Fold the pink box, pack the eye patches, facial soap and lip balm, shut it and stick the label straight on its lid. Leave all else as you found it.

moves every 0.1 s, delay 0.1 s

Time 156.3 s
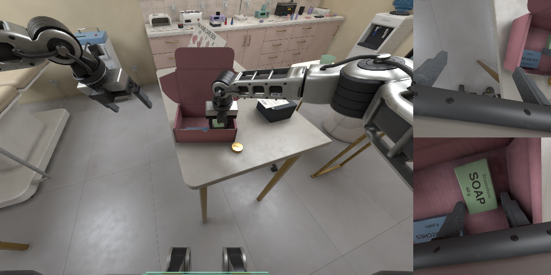C549 R513610360500598521600500502058e569535308 L441574345517592534599484496107e383517273 E500549

R500460500
R500452499e506472497
R502454497500501500500e505472497
R509464485500503500500
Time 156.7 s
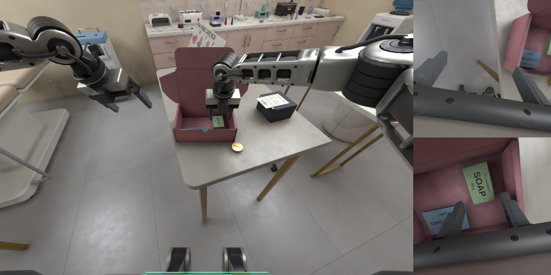C549 R513595360499598521600500502058e571527307 L441574345517593534599484496107e383517273 E500549

R517476469500504500500
R524492458500506500500
R527505454499507500500
R525516456499506500500
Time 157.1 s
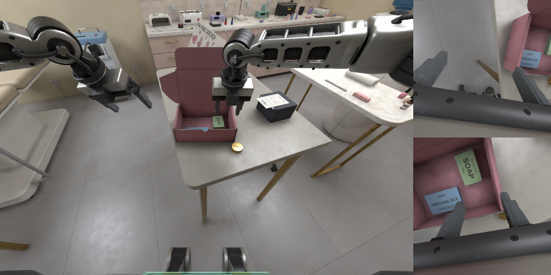C549 R519584348501598521600500496058e582519303 L441574345517592534599484496107e383517273 E500549

R521525463499505500500
R513535477499504500500
R505538491
R501525498
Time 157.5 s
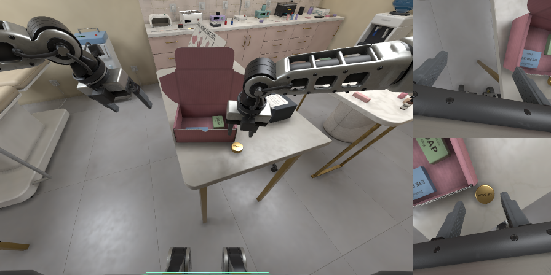C549 R528594333502598521599501488058e593522298 L441574345517592534599484496107e383517273 E500549

R500509500
hold
hold
R500509500500500500512
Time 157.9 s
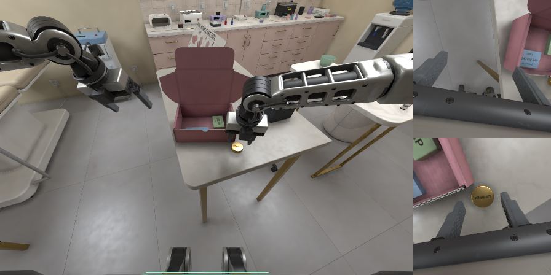C549 R529601332502598520599500488058e593526299 L441574345517592534599484496107e383517273 E500549

R500519500
R499523500
R499521501
R500513500
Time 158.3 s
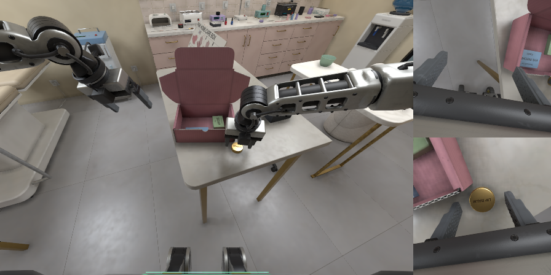C549 R528607332502598520599500488070e592529300 L441574345517592534599484496107e383517273 E500549

hold
hold
hold
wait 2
R500499501
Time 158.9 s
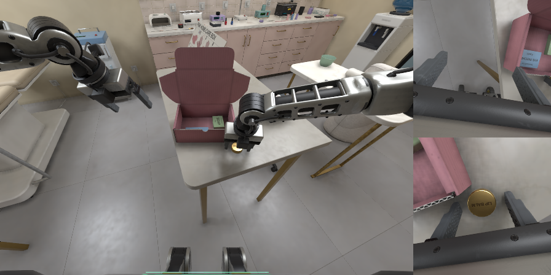C549 R528611332502598520599500488070e591531300 L441574345517592534599484496107e383517273 E500549

hold
hold
hold
R500500500500500500470
hold
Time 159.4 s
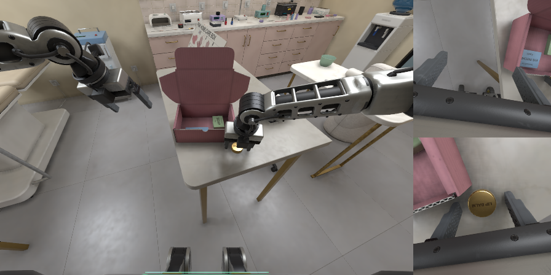C549 R528611332502598520599500488070e591531300 L441574345517592534599484496107e383517273 E500549

hold
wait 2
R500500500500500500497
R500490499e501491499
R500471500
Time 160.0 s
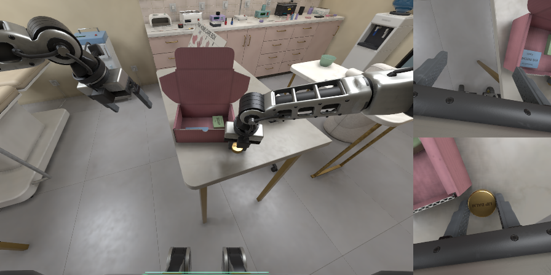C549 R528611332502598520599500488042e591531300 L441574345517592534599484496107e383517273 E500549

R499457500
R499454500
R495457506500499500500
R487461515500497500500
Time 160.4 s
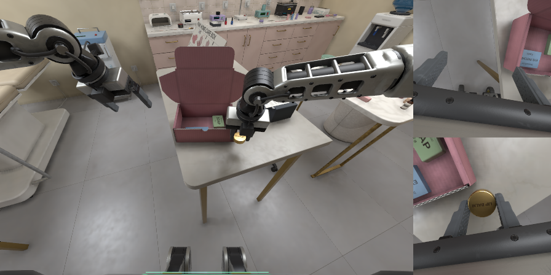C549 R528594332502598521599500488042e593522298 L441574345517592534599484496107e383517273 E500549

R478472525500494499500
R471487534500492499500
R471505534500493500500
R478522526500495501500
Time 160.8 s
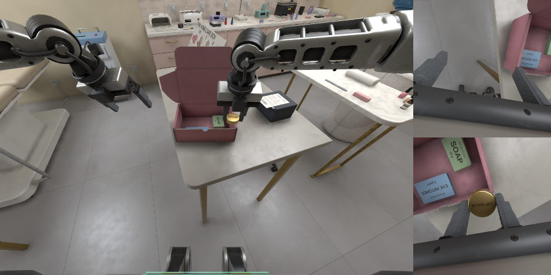C549 R520582343501598521600500496042e584517302 L441574345517592534599484496107e383517273 E500549

R488534515500497500500
R495540506e491517505
R499539501
R500535500
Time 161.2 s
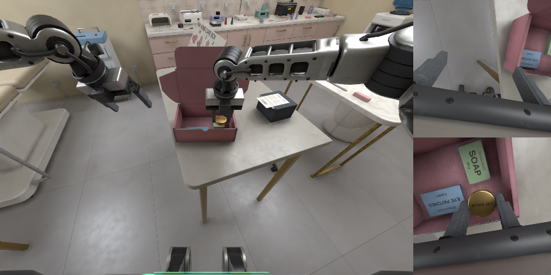C549 R513595350500598520600500501042e575525306 L441574345517592534599484496107e383517273 E500549

R500530500
R500522500
R500514500
hold
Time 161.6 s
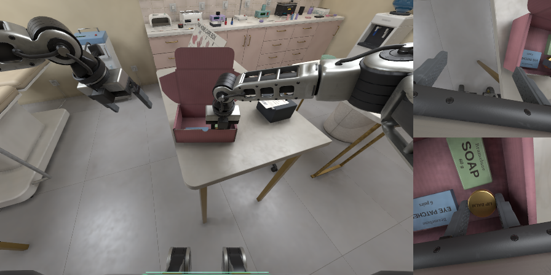C549 R513608350500598520600500501042e573532307 L441574345517593534599484496107e383517273 E500549

hold
hold
R501500500500500500514 L500500500500500500460
L500500500500500500460
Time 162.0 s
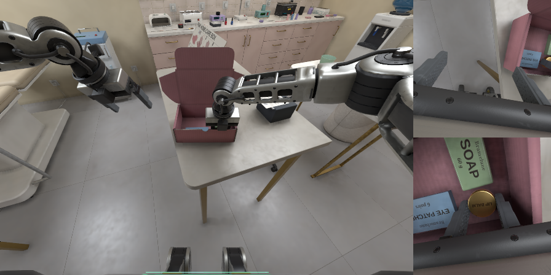C549 R513610350500598520600500501042e573533307 L441574345517592534599484496107e383517273 E500549

L500500500500500500460
L500500500500500500478
hold
hold
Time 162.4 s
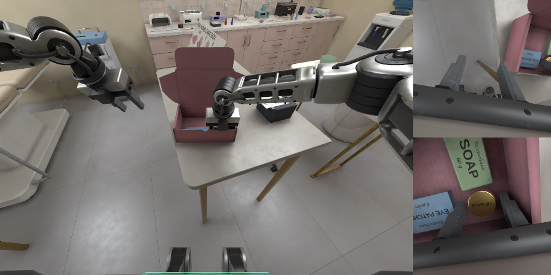C549 R513610350500598520600500501056e573533307 L441574345517592534599484496052e383517273 E500549

R500489500 L506497500497489496500
R500470500 L518490500493470488500
R500457500 L526485500490457483500
R500455500 L527485500488452482500e515487514
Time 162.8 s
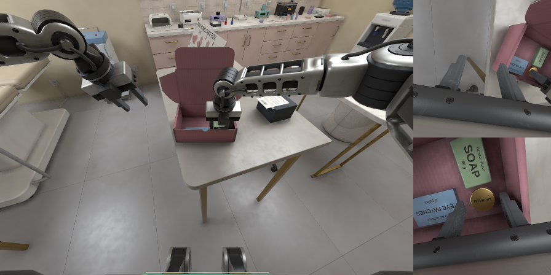C549 R513601350500598521600500501056e574530306 L446571345518593533593473526052e385516275 E500549

R503455501500502502500 L527485501488451482500e515486513
R510455502500507506500 L527485501488452481500e514488511
R520458504500515511500 L525484501487453480500e512490509
R530464507499524516500 L523483503486453480500e512491508
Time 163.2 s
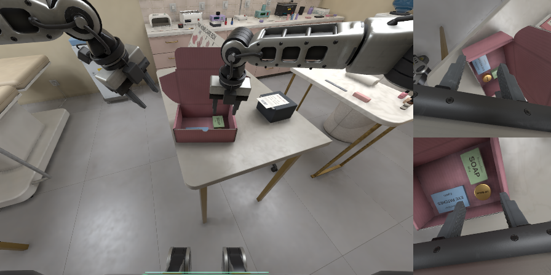C549 R516581351495598521600506493056e579520304 L458565345522593529540464584052e391510281 E500549

R537467509499529520500 L521481504484454480500e511492507
R539468510499530521500 L519480505483455478500e508493505
R536469514496534520500 L515479506482456477500
R530474519491539519500 L511477508481458475500
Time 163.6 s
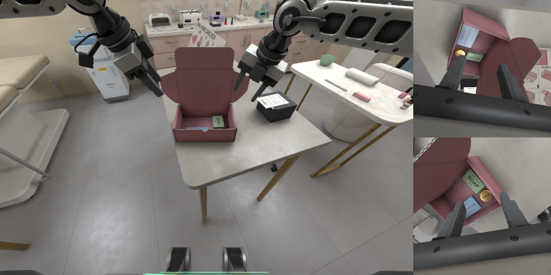C549 R532566355477594526581533452056e597518295 L467556347533591525467486593052e396507284 E500549

R522481525485542516500 L508476510479459473500
R512489530480542513500 L505475512478460472500
R503495530478539510500e466494521 L503477512479464474500
R499499527479534508500 L503482512479470478500e500499499
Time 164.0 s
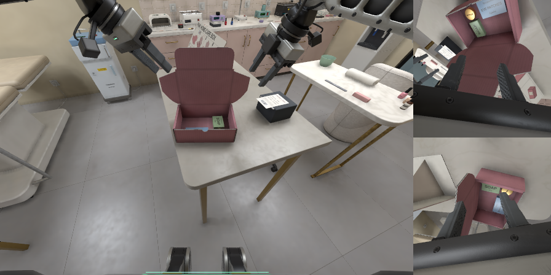C549 R540559367470593519527528408056e597518295 L470545352554581524423535554052e395507284 E500549

R499499525481530507500 L503485512479474481500
R496510520484523506500 L505485514475473481500
R491522515490516504500 L506488518469471479500
R489529510495509502500 L507491521463472479500
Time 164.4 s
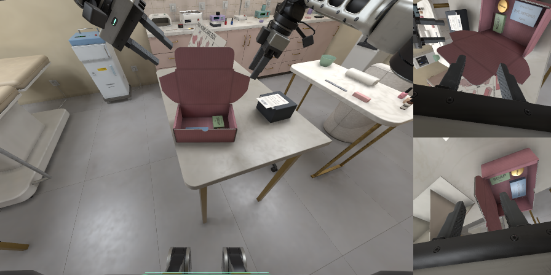C549 R538561376465594506486501401056e580518304 L472538358568570522428569500052e396507284 E500549

R490530505 L508494522460475479500
R493522503 L509496523458477480500
L509497524457478480500
R500501500 L509498525457478480500
